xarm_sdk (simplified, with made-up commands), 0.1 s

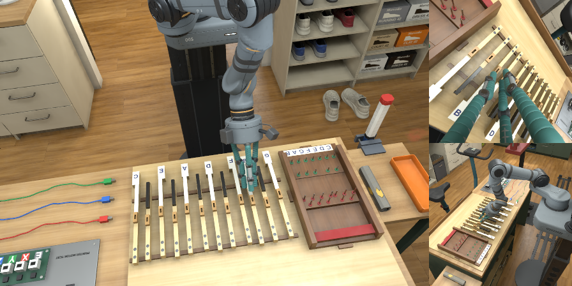R 558 91 101, 55 0 -83, 83 0 55, 19. Camera 1039 -20 893, -64 3 -77, 13 99 -7
arm.set_servo_cartesian([557.9, 91.4, 100.7, 146.4, -0.3, 90.0])
arm.set_gripper_position(129)

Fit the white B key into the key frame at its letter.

arm.set_servo_cartesian([568.7, 94.1, 82.7, 146.5, -0.3, 90.1])
arm.set_gripper_position(130)
